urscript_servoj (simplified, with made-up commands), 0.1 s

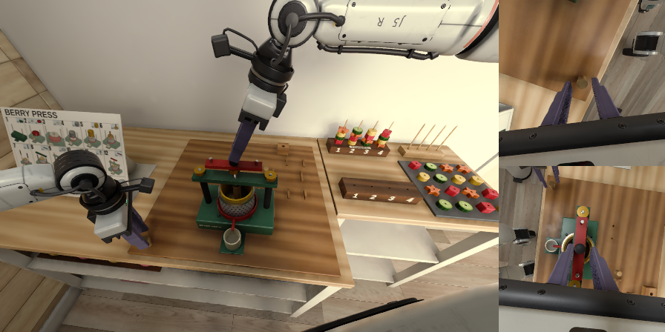R joints 116 37 -101 103 -68 70 -6, 470 -68 276, 13 32 -94, 93 -36 1, 32. L joints 89 48 -104 108 -96 76 -19, 429 212 60, 0 0 -100, -98 -17 0, 39. Torso joints 378. Base. Head -14 45. Camera 149 -19 549, 69 -17 -71, -24 -97 0
right: servoj([2.0186, 0.6434, -1.7658, 1.7892, -1.1828, 1.2200, -0.0962])
right: rq_move(192)
left: servoj([1.5466, 0.8345, -1.8099, 1.8916, -1.6671, 1.3350, -0.3263])
left: rq_move(178)
set_torso([0.378])
set_base([0.000, 0.000, 0.0000])
set_head([-0.2426, 0.7846])

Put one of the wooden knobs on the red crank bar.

right: servoj([2.0524, 0.6872, -1.7714, 1.7628, -1.1650, 1.3159, -0.1075])
left: servoj([1.5179, 0.8278, -1.8206, 1.8792, -1.6937, 1.3092, -0.3249])
set_base([0.000, 0.000, -0.0002])
set_head([-0.2405, 0.7845])
